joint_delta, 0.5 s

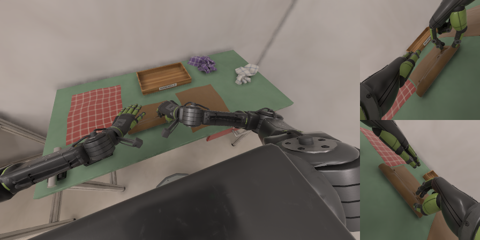R joints 35 41 -63 131 11 -70 52, 418 -63 929, 24 10 -97, 88 41 26, 23, tips 16 29 125, 24 67 126, 6 66 125, -10 40 66, -21 39 59. L joints 57 49 -88 132 10 -65 71, 415 80 926, 24 -10 -97, -88 40 -26, 30, tips 56 -103 75, 27 -144 97, 4 -153 103, -17 -144 99, -40 -122 86. Torso joints 473. Base. Head -20 58. Camera 87 -23 1427, 50 -18 -85, -34 -94 0

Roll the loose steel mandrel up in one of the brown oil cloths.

R500500500500500500500506t540575449i502571477m498586479r493599538l481578532 Lt499500500i500500500m500500500r500499499l500500500 B500500500 E500500
